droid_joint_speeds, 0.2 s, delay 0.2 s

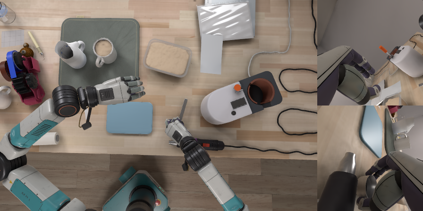R joints 79 7 -88 90 69 -46 -33, 480 228 922, 44 15 -88, -32 95 0, 45, tips 15 13 122, 23 75 123, 6 73 123, -8 31 78, -18 32 70. L joints 117 107 -94 117 121 -41 -41, 441 406 1174, 58 -18 -79, -61 54 -58, 26, tips 15 -27 122, 21 -68 123, 4 -68 123, -12 -68 120, -28 -70 108. Torso joints 396. Camera 408 261 1957, 7 8 -99, 73 -69 0

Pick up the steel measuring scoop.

[0.00, 0.00, 0.00, 0.00, 0.00, 0.00, 0.00, 0.58, 0.000, 0.019, -0.002, 0.000, -0.011, 0.000, 0.000, -0.007, -0.002, 0.000, 0.000, 0.000, 0.000, 0.000, 0.000, 0.00, 0.00, 0.00, 0.00, 0.00, 0.00, 0.00, 0.73, 0.000, 0.000, 0.000, 0.000, 0.000, 0.000, 0.000, 0.000, 0.000, 0.000, 0.000, 0.000, 0.000, 0.000, 0.000, 0.000]
